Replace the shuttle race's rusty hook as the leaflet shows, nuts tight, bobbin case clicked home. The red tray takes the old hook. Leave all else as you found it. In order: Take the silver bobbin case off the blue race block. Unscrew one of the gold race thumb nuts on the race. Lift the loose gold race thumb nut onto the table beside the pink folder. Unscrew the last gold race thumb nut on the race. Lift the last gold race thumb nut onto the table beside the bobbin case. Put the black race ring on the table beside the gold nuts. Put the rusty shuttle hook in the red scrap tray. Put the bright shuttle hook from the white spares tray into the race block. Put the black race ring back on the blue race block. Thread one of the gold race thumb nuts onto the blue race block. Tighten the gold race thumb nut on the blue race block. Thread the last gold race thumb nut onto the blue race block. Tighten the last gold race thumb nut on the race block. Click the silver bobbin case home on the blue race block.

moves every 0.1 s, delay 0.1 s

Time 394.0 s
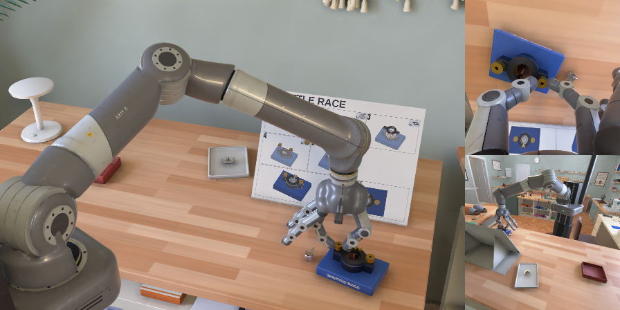C532 R554731519500600500402500520014t500480675i530614665m500517677r470615665e471629522

R503502500500449501500i500492505r500492505
R503501500500448500500i500492505r500492505
R502501500500449500500i500492505
R503502501500449500500i500492505r500494503
R503501501500449500500
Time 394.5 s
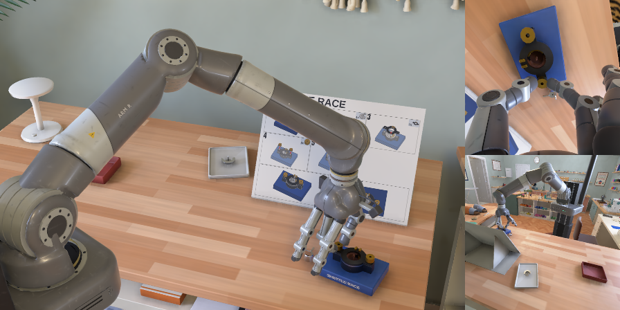C532 R554731519500600500429500430014t500480675i530602673m500517677r470604672e476619514

R503501501500449500500i500496502r500496502
R503502501500449500500r500496502
R502501501500449501500
R502501501499449501500
R503502501500448500500i500499500r500497501
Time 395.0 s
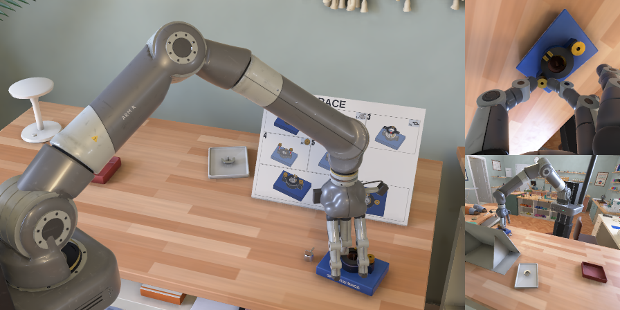C532 R554731518500600500520500402014t500480675i530597676m500517677r470598675e480611504

R502501501500448500500
R502501501500449501500
R502502501500449501500i500499500r500499500
R502502501500449501500
R502501501500449500500
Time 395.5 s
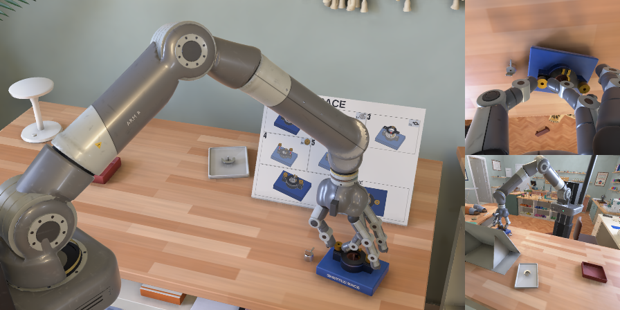C532 R554731518500600500593500464014t500480675i530595676m500517677r470594676e485607494

R502501501500449500500
R502501501500449501500
R502502501500449501500
R502502501500449501500
R502501500500449501500
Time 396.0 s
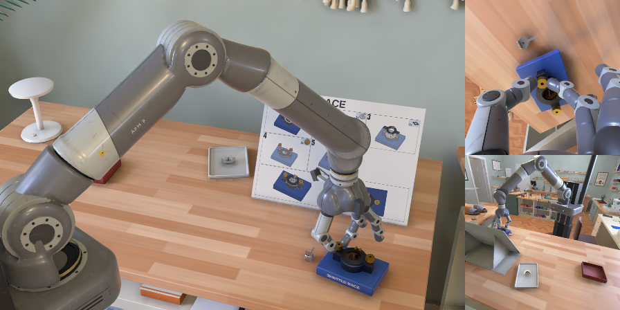C532 R554731519500600500581500559014t500480675i530595676m500517677r470594676e490604484

R502501500500449500500
R502501500500449500500
R502501500499449501500e484485508
R502502500499449501500
R502502501500449500500
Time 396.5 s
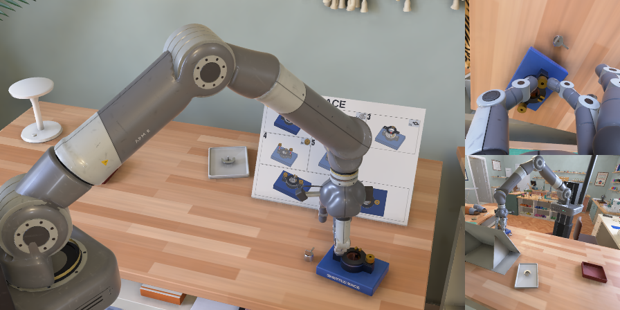C532 R554731519500600500495500600014t500480675i530595676m500517677r470594676e494604475

R502501500500449500500
R502501500500449501500
R502502501500449501500
R502501500500449500500
R502500500500449500500t500506498m500489496
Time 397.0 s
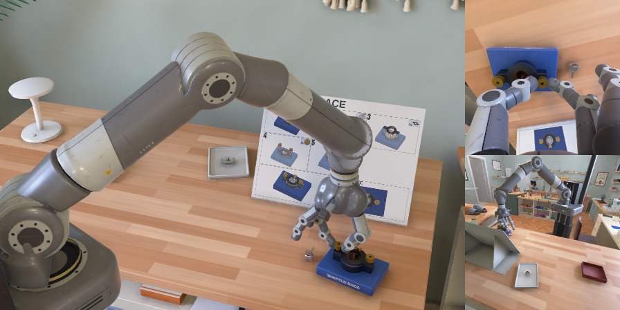C532 R554731519500600500414500550014t500480675i530595676m500517677r470594676e497605467

R503498501499449500500t500500499m500499500
R503497501500461500500t500499500m500501500
R503498501500482500500t500498500m500502500
Rt500497500m500502499
R502502501t500498500
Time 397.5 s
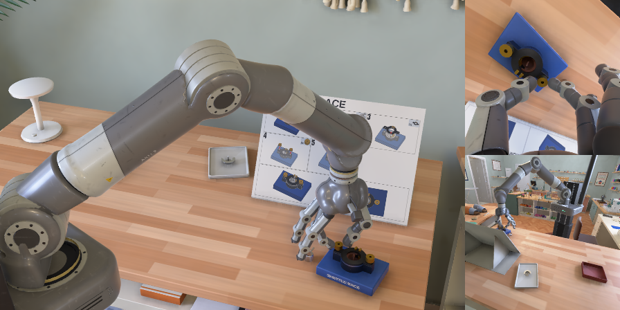C532 R554730519501600500401501487018t500478675i530595676m500520678r470594676e500606461

hold
R502502500500512501500t500499500i500511494m500502500r500511494
R503502501500533501500t500498501i500520489r500520489
R503502501500547500500i500520488m500502501
R502502501500551500500i500517488r500514491
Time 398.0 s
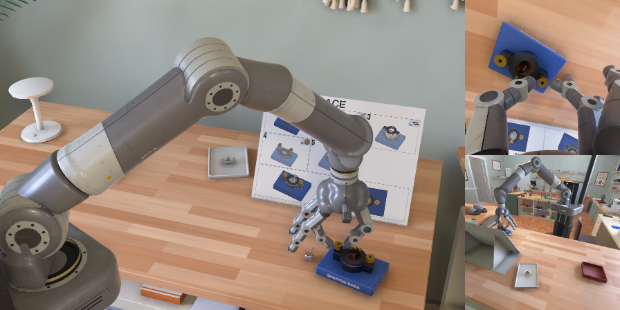C532 R554730519500600500402500520023t500476675i530609669m500522677r470608669e499606462

R502502500500552500500i500511491r500512491
R502502501499551500500i500508494r500510492
R502501501499551501500
R502501501500551501500i500502499
R503501500500551500500
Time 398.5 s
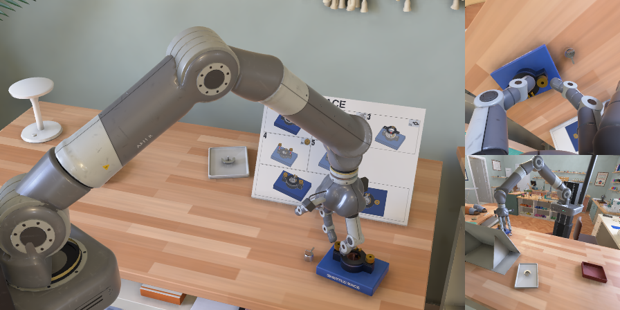C532 R554730519500600500464500593025t500475676i530625657m500523678r470623658e495604471

R503502501500551500500r500501499
R502502501500550500500i500501499
R502502501499550500500
R502502500499551500500
R502502501500551500500i500502498
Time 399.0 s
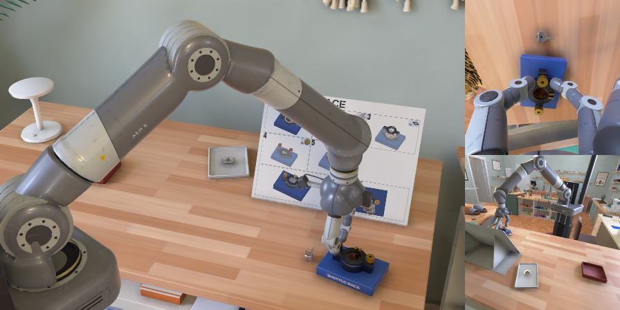C532 R554730519500600500559500581025t500475676i530623658m500523678r470624657e491603479

R502502501500551500500
R502502500500551501500
R503502500500551501500
R503502501499550500500e464491540
R503502501499550500500
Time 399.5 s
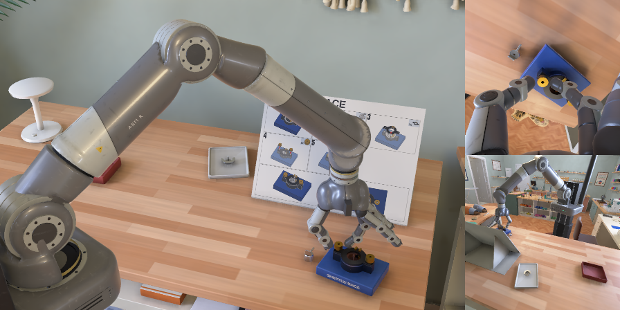C532 R554730518500600500600500494025t500475676i530623659m500523678r470625657e487604488

R502502501500551500500
R503502500500551500500
R502502501500550500500
R502502501499550500500
R502503501499551500500
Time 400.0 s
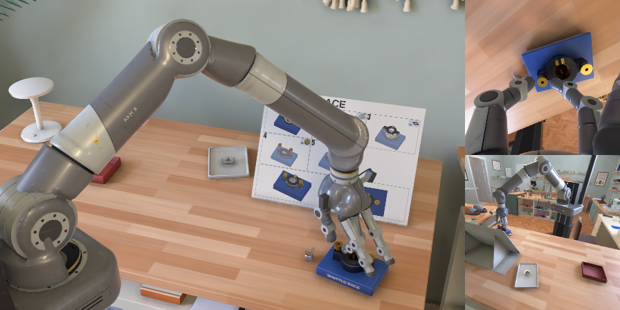C532 R554730519500600500550500414025t500475676i530623659m500523678r470625657e482608499

R503502501500551500500
R503502500500551500500
R503503500499551500500
R502505501499550500500
R503504501500550500500
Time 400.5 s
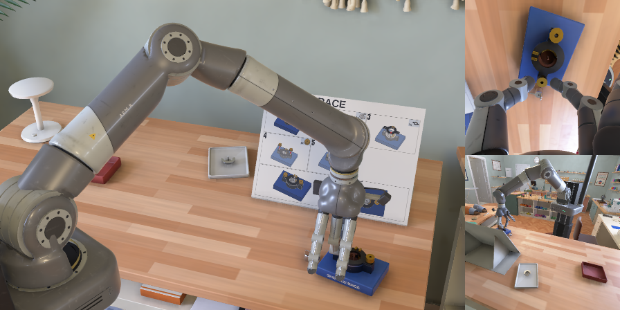C532 R554730518500600500455500411025t500475676i530623659m500523678r470625657e478614509

R503501500500551500500
R502502500499551500500
R502505501499551500500
R503506501500551500500t500505500i500502498m500495500
R503504501500551500500
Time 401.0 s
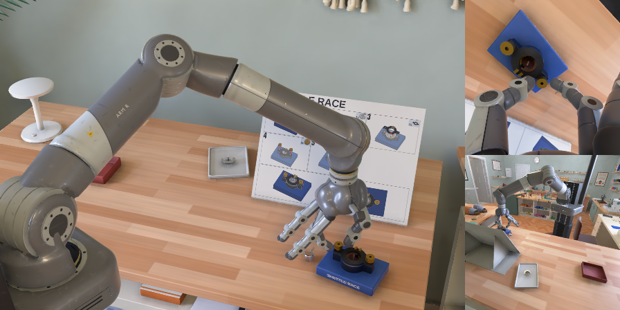C532 R554731519500600500401500489025t500475676i530623659m500523678r470625657e473623518

R502503501500539500500t500505500m500494500
R502502501500517500500t500503499i500502498m500496498r500499501
Rt500508497i500499500m500489495r500495504
Rt500512495i500496503m500482492r500493506
Ri500493505r500492506
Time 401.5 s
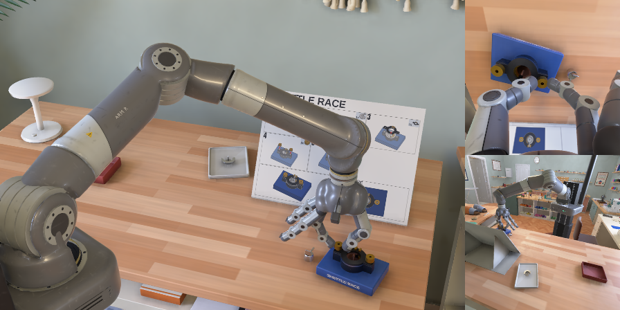C532 R554731519500600500406500534014t500480676i530619662m500517677r470622659e471629522

R502502500500488501500t500512495i500494504m500482493r500492506
R502502500500466501500i500497502m500482493r500492506
R502502500500451500500i500499500r500492505
R502502500500446500500r500492505
R502502500499446500500r500492505
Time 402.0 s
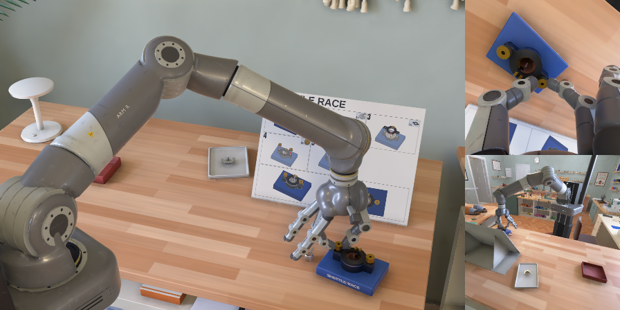C532 R554731519500600500402500480013t500480675i530605672m500517677r470609668e473624519

R502501500499447500500i500504497m500483493r500492505
R502501500500447501500r500492504
R502502500500446501500r500491504
R503502500500446500500
R503501500500447500500
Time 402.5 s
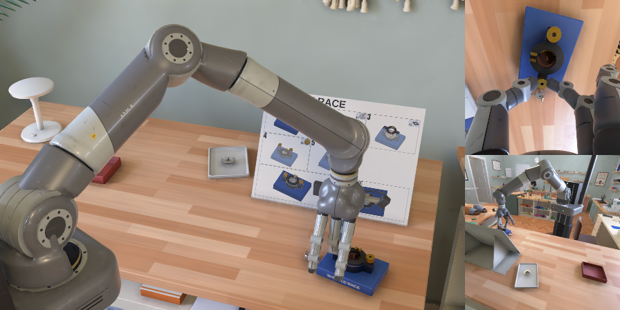C532 R554731518500600500469500405013t500480675i530602674m500516677r470597675e478615509

R503501500500447501500
R503501500500447501500
R503501501500447500500
R503501501500446500500
R503501501500446500500
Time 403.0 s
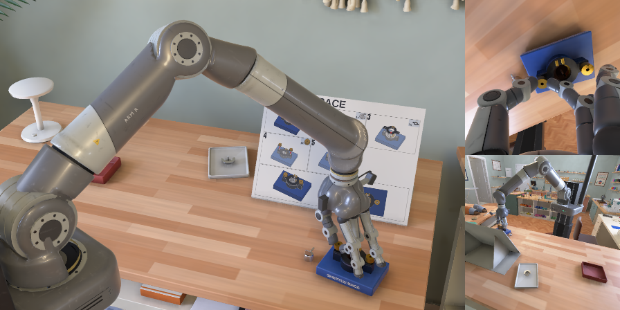C532 R554731518500600500566500424013t500480675i530602674m500516677r470595676e483608499

R503501501500447501500
R503501501500447501500
R503501501500447501500
R502501501500447500500
R502501501500447500500
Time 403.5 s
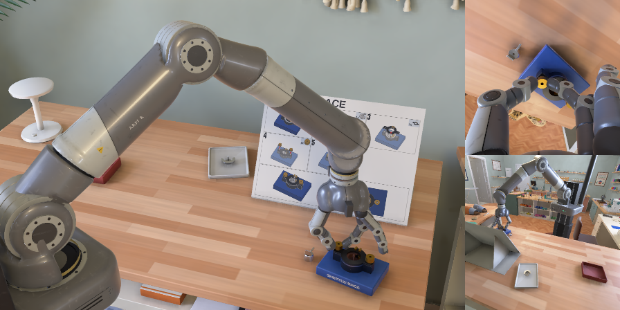C532 R554731519500600500598500518013t500480675i530602674m500516677r470595676e488605488

R502501501500447501500
R502501501500446501500e484484506
R502501501500446501500
R502501501499447500500
R502501501500447500500
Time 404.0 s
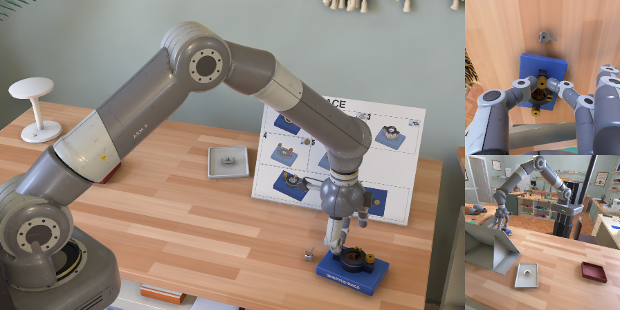C532 R554731519500600500534500594013t500480675i530602674m500517677r470595676e492604479

R502501501500447501500
R502501501499447501500
R502501501500447500500
R501501501500446500500
R502501500500446501500
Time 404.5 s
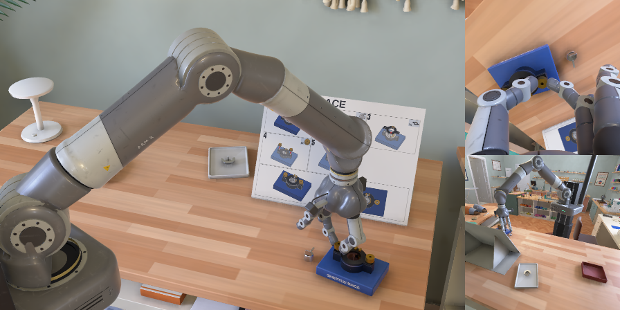C532 R554731519500600500437500578013t500480675i530602674m500517677r470595676e496604470

R502501500500447501500
R502502500500447500500
R502501500500457500500
R502500501500474501500
R502498501499488501500
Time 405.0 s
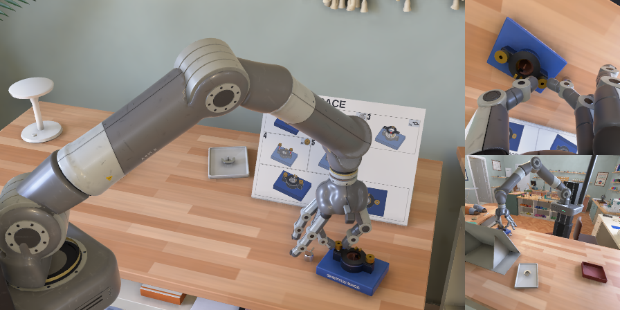C532 R554730518500600500400500497013t500480675i530602674m500517677r470595676e499606461

R502496501500494500500
R503493501500496500500
R503491500
R503491501
R502492501
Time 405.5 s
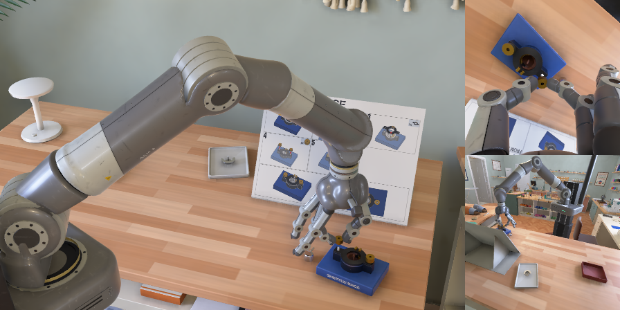C532 R554726519500600500401500487013t500481675i530602674m500517677r470595676e499605460

R502495501
hold
R503501501
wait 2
R497501504500510500500
R490501508500522500500
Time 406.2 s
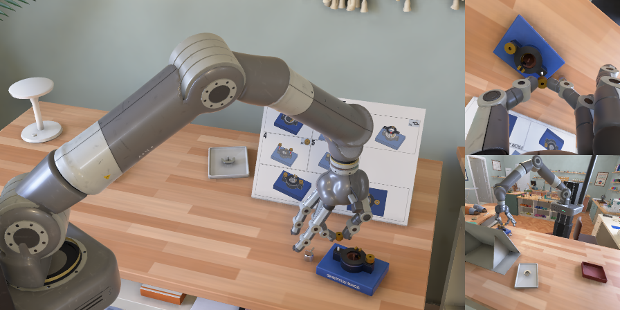C532 R554724518500600500401500487013t500481675i530602674m500517677r470595676e498603460

R483501511500533500500
R479501513500542500500
R478501514500546501500
R478501515500546501500
R478502514499546501500
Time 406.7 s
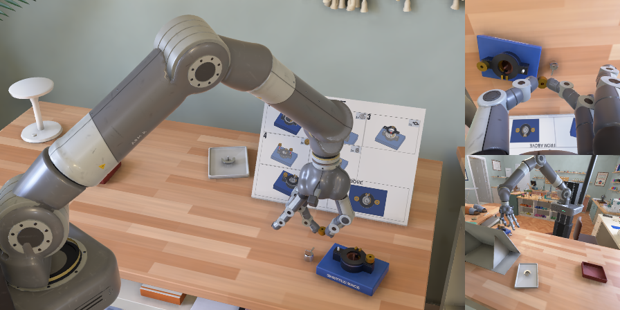C532 R543724524501600500414500551013t500481675i530602674m500517677r470595676e491597467

R477501514499546501500
R477501515500546501500
R477502515500547501500
R476505514499548501500
R475509515499548500500
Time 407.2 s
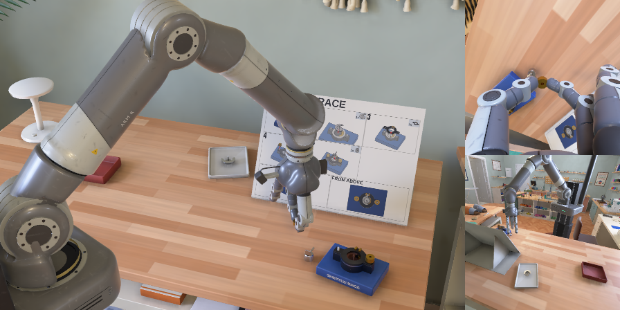C532 R530724532500600500487500599013t500481675i530602674m500517677r470595676e481591478

R479519514500543500500
R485534510500531501500
R492542505500519501500
R498537502500508500500
R501527501
